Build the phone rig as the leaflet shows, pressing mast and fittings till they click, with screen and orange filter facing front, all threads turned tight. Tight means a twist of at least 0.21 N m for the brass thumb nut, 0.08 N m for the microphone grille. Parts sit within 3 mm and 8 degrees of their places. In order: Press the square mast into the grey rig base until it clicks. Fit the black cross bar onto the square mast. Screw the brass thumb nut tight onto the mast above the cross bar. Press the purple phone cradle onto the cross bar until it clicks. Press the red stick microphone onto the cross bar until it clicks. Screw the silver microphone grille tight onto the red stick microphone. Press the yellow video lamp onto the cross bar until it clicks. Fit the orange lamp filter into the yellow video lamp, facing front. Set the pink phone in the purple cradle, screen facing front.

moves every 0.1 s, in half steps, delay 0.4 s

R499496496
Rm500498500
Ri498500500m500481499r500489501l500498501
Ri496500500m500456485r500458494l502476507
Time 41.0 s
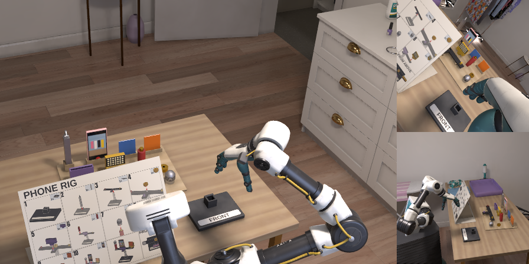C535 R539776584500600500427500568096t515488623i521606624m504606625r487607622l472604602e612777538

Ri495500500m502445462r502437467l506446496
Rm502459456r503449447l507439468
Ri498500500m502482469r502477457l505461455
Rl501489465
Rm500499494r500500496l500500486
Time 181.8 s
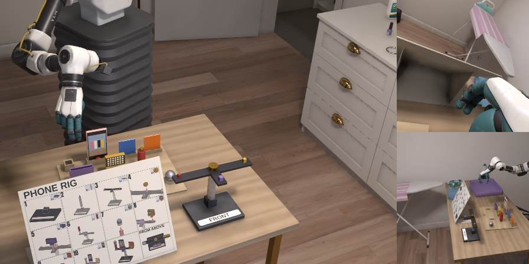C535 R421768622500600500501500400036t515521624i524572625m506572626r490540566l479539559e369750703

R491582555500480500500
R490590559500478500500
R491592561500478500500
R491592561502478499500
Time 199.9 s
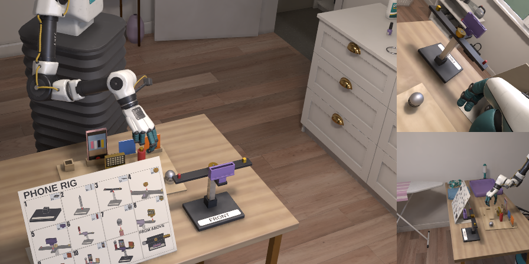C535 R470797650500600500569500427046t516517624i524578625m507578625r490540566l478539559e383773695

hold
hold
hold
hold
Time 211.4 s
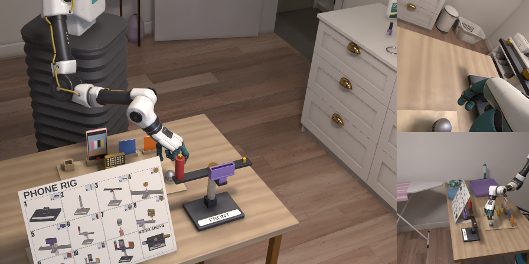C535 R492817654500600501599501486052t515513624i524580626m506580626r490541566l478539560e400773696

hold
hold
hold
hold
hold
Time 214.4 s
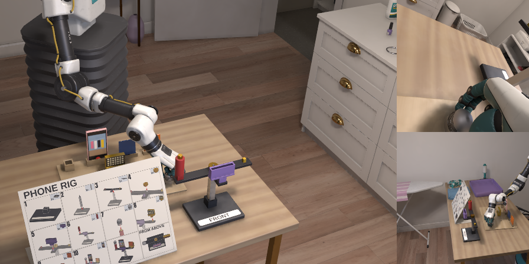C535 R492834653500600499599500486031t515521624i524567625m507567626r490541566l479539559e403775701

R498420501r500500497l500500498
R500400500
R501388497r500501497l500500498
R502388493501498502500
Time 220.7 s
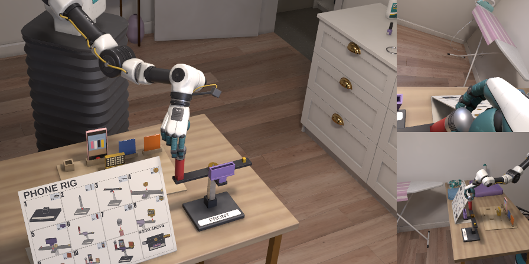C535 R500773611501600500475500403029t516523624i524568625m506567625r490543556l478542551e446739689

hold
R497496503498494501500t500507499i500497500m500497500
R500496504498484501500t500501500i500500501m500500501
R500496504500466500500t500498500i500502500m500502500
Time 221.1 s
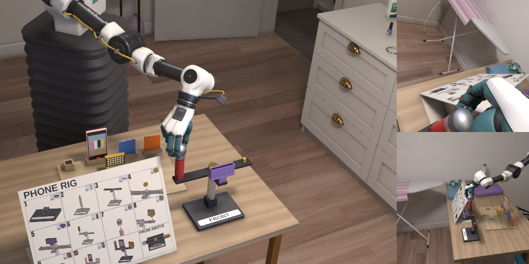C535 R499773611500600500452500413029t515523624i523567625m506566625r490543556l478542551e452728689

R499496503500450500500t500496500i500504499m500504499
R499496503500434500500t500495500i500506499m500508499r500499502l500499501
R499496503500416500500i500506500r500498505l501498505
R500496504500402500500t500499500r500499504l501499503
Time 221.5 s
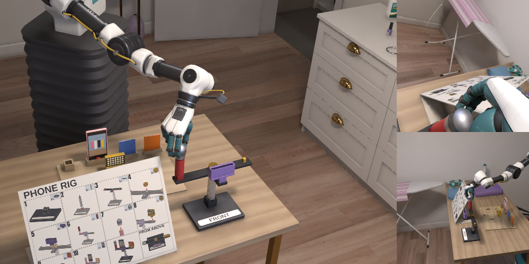C535 R500773611500600500456500410031t515522625i524568626m506567626r490543556l478542551e451731689

R500494504499394498500i500501500r501497504l501499505
R500494504499390498500t500501500r501498504l500500503
R500494504499392498500m501500500
R501494504502394499500r500500502l500500502
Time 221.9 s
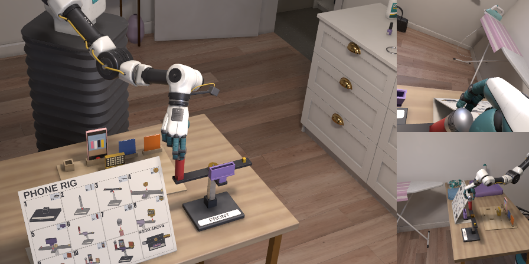C535 R500773611499600500500500400042t515517625i524574625m506574625r490542558l478541552e441745688

R501494504502400499500r499501503l501499502
R500492504501406497500l501499502
R498492505501416497500
R499494503501428497500
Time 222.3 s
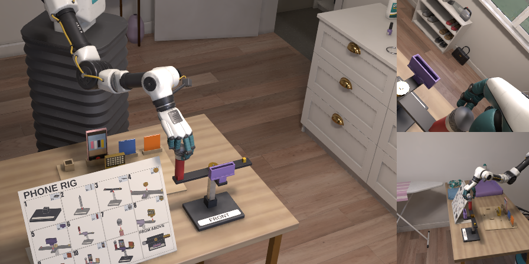C535 R500773611499600499571500429043t515518625i524575625m506575625r491539563l478540557e426750679

R500494504502442499500
R498494507500468500500
R498494507499490498500
hold
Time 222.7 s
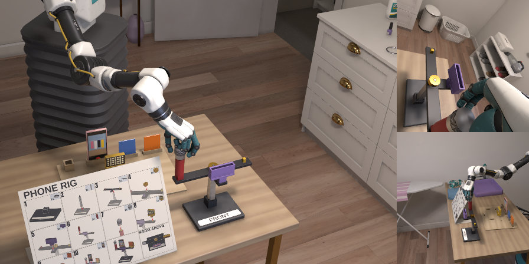C535 R500773612499600499599501489042t515518625i524575625m507575625r490540566l479539559e425740672

hold
hold
Rt500503499i500499500m500498500
Rt500506499i500496500m500495500
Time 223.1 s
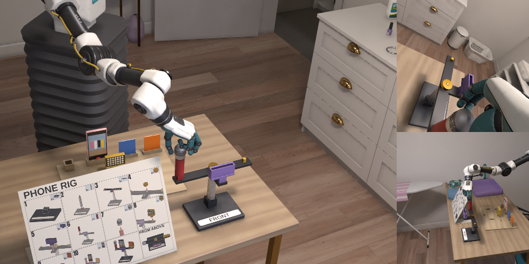C535 R500773612500600500599500516042t515518625i524575625m507575625r490540566l479539560e431731670

Rt500505500
Ri500496500m500495500
Rt500498500i500496500m500495500
Ri500496500m500495500
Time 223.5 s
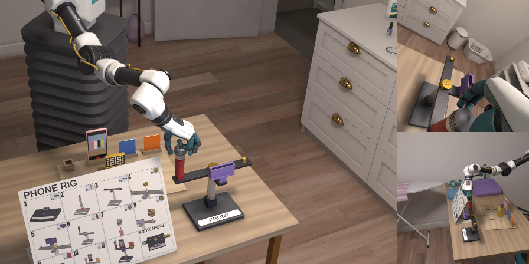C535 R500773611500600500599500516042t515518624i524575625m507575625r490540566l479539560e431731670

Ri500496500m500501500
Ri500496500
R495496504t500501500i500501500m500499500
Rt500506499i500499499m499495499r500500499l500500499
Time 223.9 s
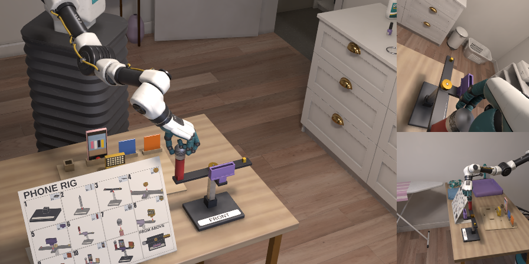C535 R500773612500600500599500516033t515522624i524570625m507569625r490540566l479539560e431731670

Rt500507499r500500497l500500497
R497496503500518500500i499497500
R497496503500542500500t500506500i499496500m500495499r500500497
R497496503500562500500t500507499m500495498r500500497l501501498
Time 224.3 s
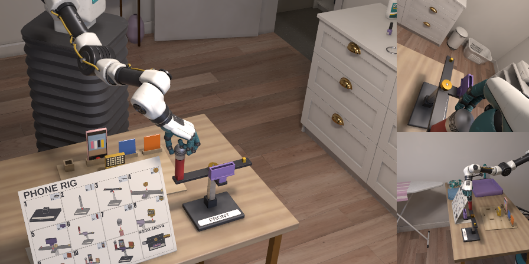C535 R500773612500600500599500516034t515520624i524567625m507570625r490540566l479539560e431731670

R497496503500578500500t500508499i500495499m500494498l501501498
R497496503500588500500t501510498i499494498m500493497r500500497l501501498
R499496503500594500500l500500498
R498496501500596500500r500501497l500500498
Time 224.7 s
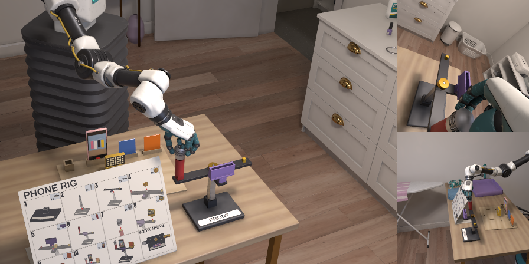C535 R500773611500600500600500502031t515522624i524568625m506568625r490540563l478539557e427736671

R496496501500596500500t500510498m500493498l500500498
R497496503500596500500r500501498l500501498
R497496503499596503500
R496496501499594503500r500501498l500501499
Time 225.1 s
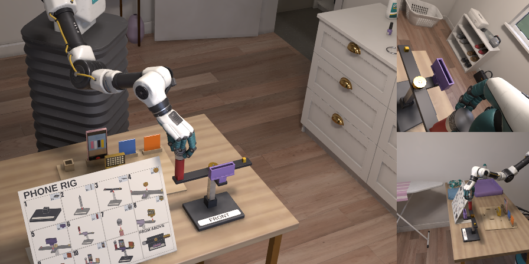C535 R500773611500600500583500444030t516523624i524568625m506568625r490540560l479541554e424748677

R497496503499592503500
R495496504498586501500
R495496504498570501500r500501499
R497496503500556500500
